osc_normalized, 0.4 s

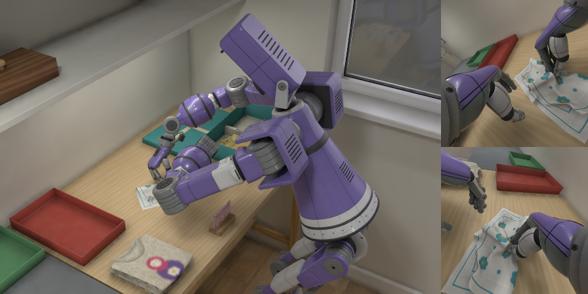R 547 33 27, -35 4 -93, 52 84 -16, 0, tips 16 39 124, 22 51 126, 4 47 126, -13 47 122. L 448 105 63, 3 2 -100, -78 -63 -4, 56, tips 15 -11 124, 21 -82 125, 4 -82 125, -13 -83 121. Base. Camera -427 1374 1281, 40 -73 -55, -88 -48 0

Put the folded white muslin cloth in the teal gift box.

[0.002, -0.003, 0.007, -0.006, 0.061, -0.002, 1.00, 0.000, 0.000, 0.000, 0.000, 0.000, 0.000, 0.000, 0.000, 0.000, 0.000, 0.000, 0.000, 0.013, -0.020, -0.047, -0.001, 0.003, 0.099, -0.17, 0.000, 0.000, 0.000, 0.000, 0.000, 0.000, 0.000, 0.000, 0.000, 0.000, 0.000, 0.000, 0.000, 0.000, 0.000]
